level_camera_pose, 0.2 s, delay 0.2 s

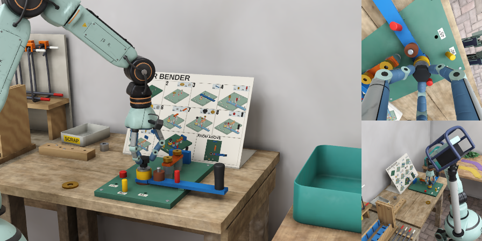R -118 494 1426, 0 100 -1, -100 0 -10, 31, tips 0 -24 146, 21 12 146, -20 12 146. Base. Camera 570, -1 26 96, 100 2 0
R471623607500600499400500490031t500500500i500500500m500500500 B500500500

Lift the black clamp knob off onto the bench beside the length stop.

R471623607500600499400500490045t500494500i507504500m494504500
